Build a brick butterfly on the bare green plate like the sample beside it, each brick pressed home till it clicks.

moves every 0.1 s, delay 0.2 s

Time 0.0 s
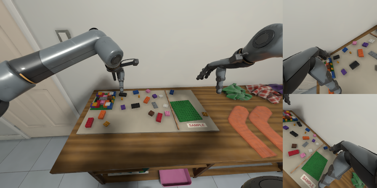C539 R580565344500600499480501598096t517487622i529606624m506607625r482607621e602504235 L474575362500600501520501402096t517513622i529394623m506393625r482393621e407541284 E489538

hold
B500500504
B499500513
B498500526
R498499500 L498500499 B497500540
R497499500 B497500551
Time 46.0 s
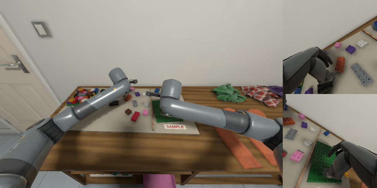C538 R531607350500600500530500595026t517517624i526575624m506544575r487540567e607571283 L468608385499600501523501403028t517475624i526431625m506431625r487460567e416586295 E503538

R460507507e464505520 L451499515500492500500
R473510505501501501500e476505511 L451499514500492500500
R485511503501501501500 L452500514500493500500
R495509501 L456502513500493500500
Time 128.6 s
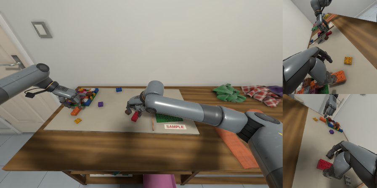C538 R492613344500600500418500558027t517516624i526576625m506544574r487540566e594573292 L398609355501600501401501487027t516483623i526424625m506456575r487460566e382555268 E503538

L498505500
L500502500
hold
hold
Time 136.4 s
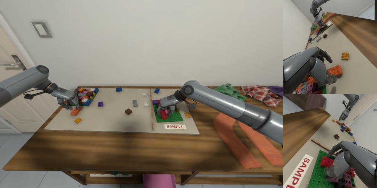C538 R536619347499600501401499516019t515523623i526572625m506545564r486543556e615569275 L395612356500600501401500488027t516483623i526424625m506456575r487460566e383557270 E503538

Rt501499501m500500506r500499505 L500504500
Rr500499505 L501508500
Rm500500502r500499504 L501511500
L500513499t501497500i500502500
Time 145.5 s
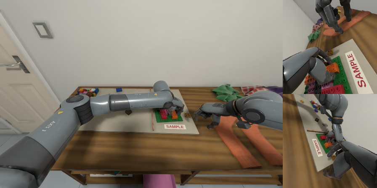C538 R578604322500600500441500581026t517517624i526576626m506544575r487540566e623526226 L553619350501600504404502472014t516475623i525435624m506455564r486457557e446569310 E503538

L499507501t500501500i500499500e500497501
L500502501t500501500i500499500
L500497500t500501500i500498500
L500495499t500502500i500498500
L500496500t500503500i500497500
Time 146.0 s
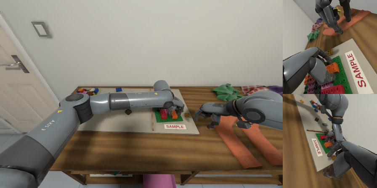C538 R577604322500600500441500581026t517517624i526576626m506544575r487540566e622526224 L552618349499600503404500472017t515477623i525433624m506455564r486457557e445567309 E503538

L500498500
Lm500501503r500501502
Lt501500500i500499500m500501506r500502506
Li500499500m500502507r500503507
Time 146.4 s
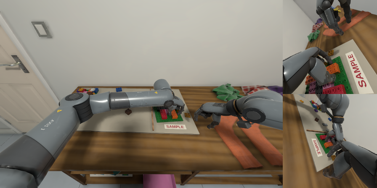C538 R577604322500600500441500581026t517517624i526576626m506544575r487540566e622526225 L552617349499600503404500472021t515480623i526430624m506455564r486457557e445567309 E503538

R499500500 L500499500m500501507r500502506
R496500501 L500493500i500499500m500500505r500500505
R492500503 L498487500500499500500t501503500i501496500m500499504
R487500505 L488484502500495500500i501495500
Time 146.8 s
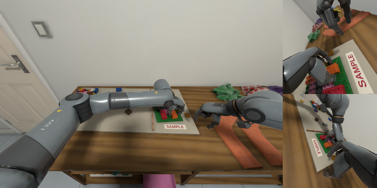C538 R577604322500600500441500581026t517517624i526576626m506544575r487540566e622526225 L552617349499600503404500472021t516480623i526429625m506457571r487460563e445567309 E503538

R483500506 L476485505500490500500m500500501r500500501
R480501507 L465490507499486500500
R477501508 L459495508499483500500
R473501509 L457498508500482500500t500501501
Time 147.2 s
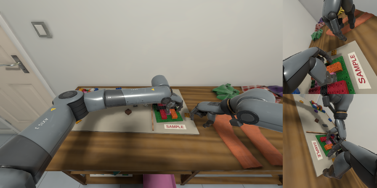C538 R573604323500600500441500581026t517517624i526576626m506544575r487540566e624529228 L549611350499600503406500467025t517482623i526425625m506456575r487459566e440564309 E503538

R469501511 L456500508500482500500
R466501512 L456500509500481500500e467497489
R466502512 L455499509499481500500
R467501512 L455499509499482500500
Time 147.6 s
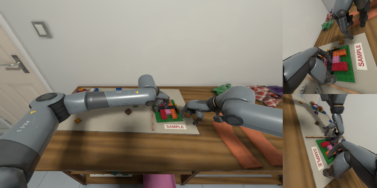C538 R561605328500600500441500580026t517517624i526576626m506544575r487540566e628541237 L529609353499600502419501441027t517484624i526424625m506456575r487460567e424565306 E503538

R467501512e494530535 L456499509500482500500
R464501513e488527538 L456500509500482500500
R462502514 L455500509499482501500
R460502514 L455499509499482501500
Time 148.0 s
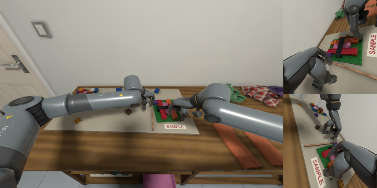C538 R546606333500600500441500580026t517517624i526576626m506544575r487540566e627557252 L509609357500600502439501421027t517484624i526424625m506456575r487460567e411563300 E503538

R460502514 L456499509500481500500
R461501514 L456499509500481500500
R461501514 L456499508500482500500
R460501514 L455499509500482500500
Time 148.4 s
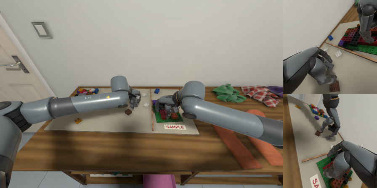C538 R529607339500600500441500580026t517517624i526576626m506544575r487540566e618568269 L490609361500600501463501407027t517484624i526424625m506456575r487460567e401563292 E503538

R460502514 L455499509500482500500e485493485
R461502514 L456499509500482500500e488491488
R460501514e467502526 L456498509500481501500e489492488
R457501515 L456498508500481501500
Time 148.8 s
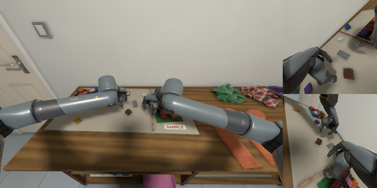C538 R512608345500600500441500580026t517517624i526576626m506544575r487540566e605574283 L470609365500600501490501400027t517484624i526424625m506456575r487460567e394561285 E503538

R455503516 L456499508500482500500
R458506515 L456500509500482500500
R464507513 L457501509500482500500
R476509509 L461502508500484500500
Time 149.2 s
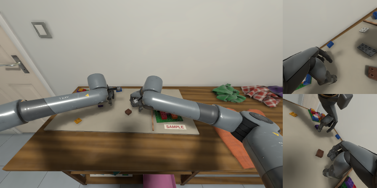C538 R493608352500600500441500580026t517517624i526576626m506544575r487540566e589575295 L450608369500600501518501402027t517484624i526424625m506456575r487460567e389558280 E503538

R488511504 L466504506500486500500
R496508501 L477507505500490501500
R500504501 L487509503500494501500
R501502500 L495508501e500499500
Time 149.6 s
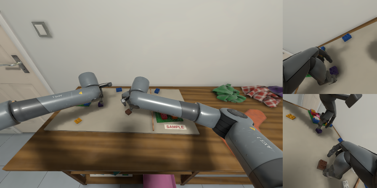C538 R482612356500600500440500580027t517517624i526576626m506544575r487540566e578576299 L433609372501600501542500409027t517484624i526424625m506456575r487460567e387557277 E503538

R501502500 L499505500
L500502499
hold
L500500500
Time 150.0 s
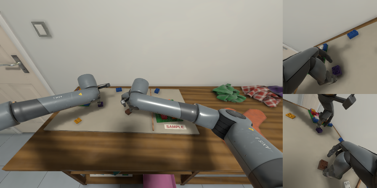C538 R481614356500600500441500580027t517517624i526576626m506544575r487540566e578577298 L430612373500600501547501412027t517484624i526424625m506456575r487460567e387557277 E503538

hold
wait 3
R500504499
R500508499
R499511500
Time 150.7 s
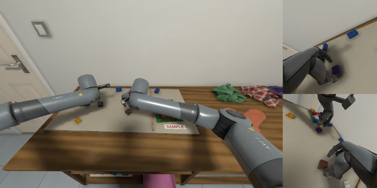C538 R481614356500600500441500580027t517517624i526576626m506544575r487540566e578577298 L429612373500600501547501412027t517484624i526424625m506456575r487460567e387557277 E503538

R499513500t500505500i499495500
R500512500500499500500t500507500i499493500
R500508500i499493500
R500504500t500506500i499492500
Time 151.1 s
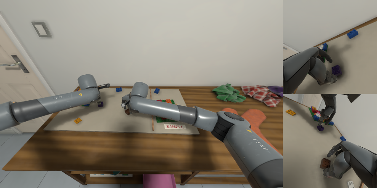C538 R481618356500600500441500580026t517517624i526575626m506544575r487540566e578579298 L430612373500600501547501412027t517484624i526424625m506456575r487460567e387557277 E503538

Rt500505500i499492500
Rt501502500i500496499
Rt501506498i500493497m500500498r500500499
Rt501508498i499491497m500500497r500500497
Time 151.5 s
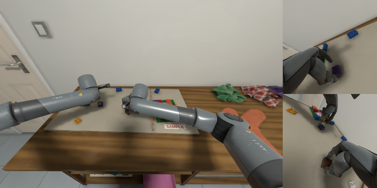C538 R481620356500600500440500580016t516524624i525567626m506544575r487540566e578580297 L430612373500600501547501411027t517484624i526424625m506456575r487460567e387557277 E503538

hold
Rt501509498i499490498m500500497r500500497
R501494500m500500497r500500497e501494502
R503486500500501500500m500500497r500500497
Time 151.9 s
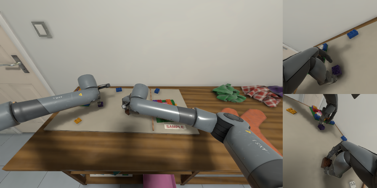C538 R481620356500600500440500580015t516524624i525567625m506544572r487540564e578580297 L430612373500600501547501412027t517484624i526424625m506456575r487460567e387557277 E503538

R512479501500504500500
R524476502500507500500m500500497r500500497
R537479503500511500500
R546487503500514500500
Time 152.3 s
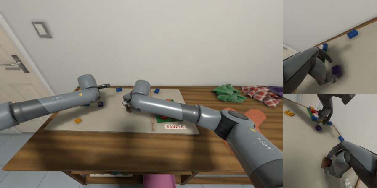C538 R485614357500600500443500582015t516524623i525566625m506544569r487540561e580577298 L430612373500600501547501411027t517484624i526424625m506456575r487460567e387557277 E503538

R551492504500515500500m500500497r500501498
R553494505500516500500e532494483
R554495505499516500500
R554496505499516499500m500501498r500501499
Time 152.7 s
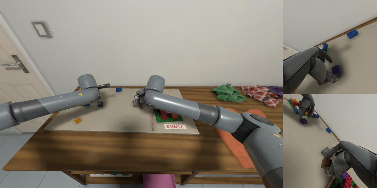C538 R505608358499600501461499592015t516524623i525566625m506544565r487541558e592576293 L429612373500600501547501411027t517484624i526424625m506456575r487460567e387557277 E503538

R554497504500516499500
R554496504500517499500
R553496504500516500500
R552497505500516500500e521490480 L500500500
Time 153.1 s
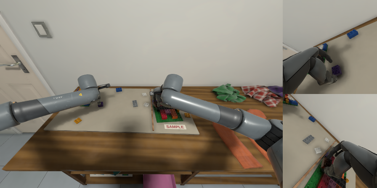C538 R529607360500600500485500599015t516524623i525566625m506545563r487542557e605574284 L429612373500600501547501411027t517484624i526424625m506456575r487460567e387557277 E503538

R548500504499514500500
R541503504499512500500
R526509502500508499500
R512513501500504499500
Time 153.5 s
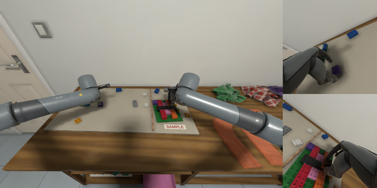C538 R550606362499600500508500600015t516524623i525566625m506545563r487542557e614570275 L429612373500600501547501411027t517484624i526424625m506456575r487460567e387557277 E503538

R503511500
R500505500
R499502500
hold
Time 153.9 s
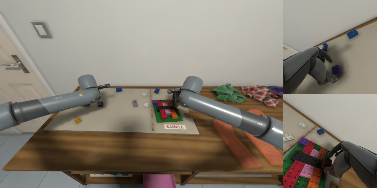C538 R556611363500600500514500599015t516524623i525566625m506545563r487542557e616571272 L430612373500600501547501412027t517484624i526424625m506456575r487460567e387558277 E503538

R500501500
Rt503509499r500501500
hold
hold
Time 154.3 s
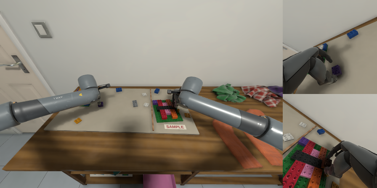C538 R556611363500600500514500599015t516524623i525566625m506545563r487542557e616572272 L430612373500600501547501412027t517484624i526424625m506456575r487460567e387557277 E503538

hold
R500502500501502500500
R500504500502503500500
R500505500501502500500
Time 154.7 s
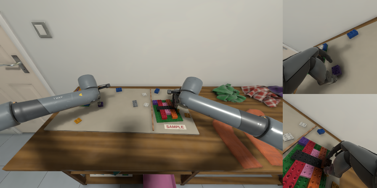C538 R556611363500600500514500599016t517524624i525566625m506545563r486543557e616572272 L430612373500600501547501411027t517484624i526424625m506456575r487460567e387558277 E503538

R500504500
R500503500
R500502500
hold
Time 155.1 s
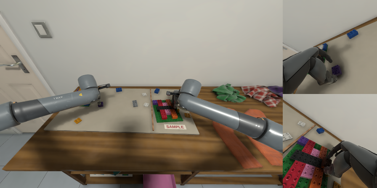C538 R556613363500600501517499599016t517524624i525566625m506545563r486543557e615573272 L430612373500600501547501411027t517484624i526424625m506456575r487460567e387558277 E503538

R500502500
hold
R500502500
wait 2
R500503500t503517496i499484495m500500502r500500501
R500504500t504527491i498474489
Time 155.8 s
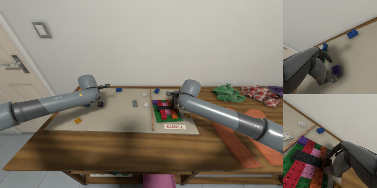C538 R555614363500600501516499599016t516524624i525566625m506545563r486543557e615573272 L430612373500600501547501412027t517484624i526424625m506456575r487460567e387558277 E503538

R500506500t504532488i497469486
R500508500t505533489m500500499
R501510500t506532489r500500499
R501512499
R501511499
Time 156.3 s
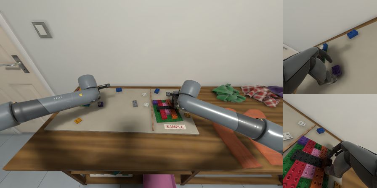C538 R555614363500600502517498599014t515525623i525565625m506545565r486543557e615574273 L430612373500600501547501412027t517484624i526424625m506456575r487460567e387558277 E503538

R501510499499500500500t505524493i498476491
R501508500t501508499i499491498
R501505500t500499500i500501500
R501502500t500498500
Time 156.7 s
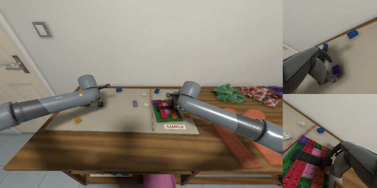C538 R555615363500600502517498599014t515525623i525565625m506545563r486543557e616574273 L430612373500600501547501412027t517484624i526424625m506456575r487460567e387558277 E503538

R501499500t500498500i500501500
Rt500498500i500502500
R500497500t501496500i501506500m500500502r500499502
Rm500499506r500499505
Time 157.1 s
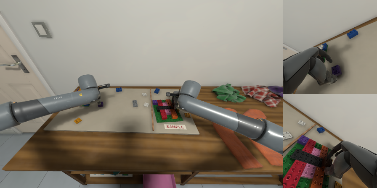C538 R555615363500600501517499599018t515522623i525568625m506545563r486543556e615574272 L430612373500600501547501411027t517484624i526424625m506456575r487460567e387557277 E503538

Rt501499500i500503499m500498507r500497506
Rt501501500m500499507r500498506
Rt501501500m500500506r500499505
Rr500500504
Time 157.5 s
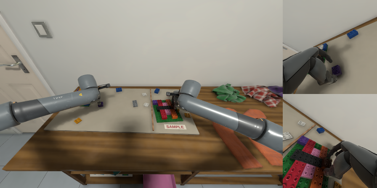C538 R555614363500600501517499599022t515519623i526573625m506543569r487540562e615574272 L430612373500600501547501411027t517484624i526424625m506456575r487460567e387557277 E503538

L500504500
Rm500500501 L500508501
L500512501
L500513501t500496500i500502501
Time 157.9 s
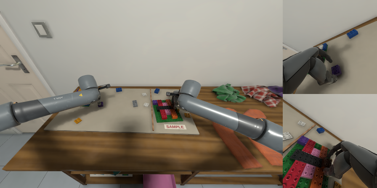C538 R555614363500600501517499599021t516520623i526572624m506544574r487540566e615574272 L430613373500600501547501411027t517484624i526424625m506456575r487460567e387558277 E503538

L500511500t500494500i500504501
L500508500i500505500
L500505500t500495500i499506500
Lt500495500i499507500
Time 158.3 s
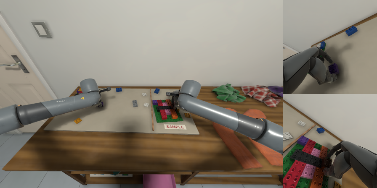C538 R555614363500600501517499599021t516520623i526572624m506544575r487540566e615574272 L430618374500600501547501412022t517480624i526426625m506456575r487460567e387560277 E503538

Lt500495500
Lt500495500
Lt500496499i499505499
Lt500493498i499509497m500500497r500500497
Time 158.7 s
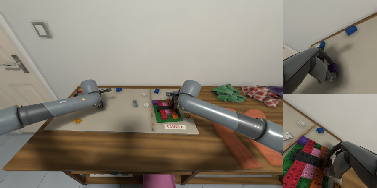C538 R555614363500600501517499599021t516520623i526572624m506544575r487540566e615574272 L430619374500600501547501411016t517476624i525431626m506456575r487460567e387561277 E503538

R500499500 L500499500t501492498i499510497
R500494500 L500493499t501490498i499511497m500500497r500500497
R501487502t500496500i500504500 L503485499t502490498i499509498m500500497r500500497
R505482510500501500500t501491500i501509500 L513480496m500500497r500500497
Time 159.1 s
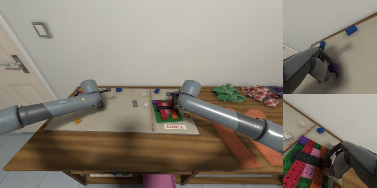C538 R555614363500600501517499599021t516520623i526572624m506544575r487540566e615574272 L430619373500600501547501412015t516476624i525433625m506456572r487460564e387561277 E503538

R510481520500503500500t500489500i501511500 L525478492500501500500m500500497r500500497
R515484532500503500500e490491516 L538483489500502500500
R518487539500504500500t500495500 L546490487500503500500m500500497r500500497
R520489544500505500500 L551496485500503500500e515503519
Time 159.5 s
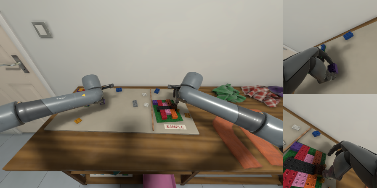C538 R558606369500600501519499598034t517512623i527582625m506544575r487540566e614571275 L437610371500600501546501411014t516475624i525433625m506456569r487460561e388559278 E503538

R520492544500504500500 L553499484500503500500
R519495540500504499500 L553500484499503500500t503491498m500500497r500499498
R516498534500504499500 L553500484499503500500
R511503523 L553499484500504500500
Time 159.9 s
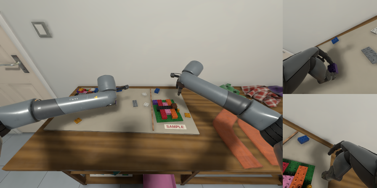C538 R567602388500600500525500597039t517509623i527584624m506544575r487540566e607568284 L459608364500600501542501409014t516475624i525433625m506456566r487460558e394560286 E503538

R506508513501501500500 L553499484500504500500m500499499r500498499e529506522
R503508505 L553499484500503500500e532503522
R501505501 L553499484499503500500
L552500484499503499500
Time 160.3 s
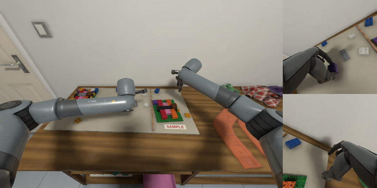C538 R571604397500600500528500596039t517509623i527584624m506544575r487540566e600568290 L483608358500600501537501407015t517475624i525433625m506456564r486458556e406564296 E503538

L552499485500503499500
L552500484500503500500e542502515
R500500500 L551501485500503500500e542501512
L547503486500503500500e541501509
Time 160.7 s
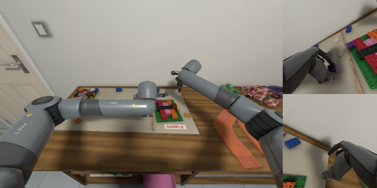C538 R571604397500600500528500596039t517509623i527584624m506544575r487540566e600568290 L506608351500600500533500406015t517475624i525433625m506455563r486457556e423567304 E503538

L540506488500503500500
L525511492
L511514496
L503511499
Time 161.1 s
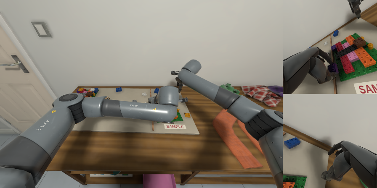C538 R571604397500600500528500596039t517509623i527584624m506544575r487540566e599568290 L525610345499600500529500404015t517475624i525433625m506455563r486457556e440567309 E503538

L500506500
hold
L499501500
hold
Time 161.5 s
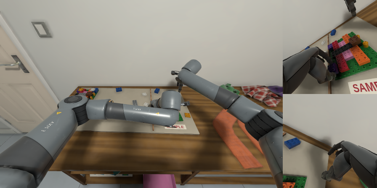C538 R571604397500600500528500596039t517509623i527584624m506544575r487540566e600568290 L526614345500600500529500404015t517475624i525433625m506455563r486457556e443569309 E503538

L500501500
hold
hold
hold
L502502501502500500500
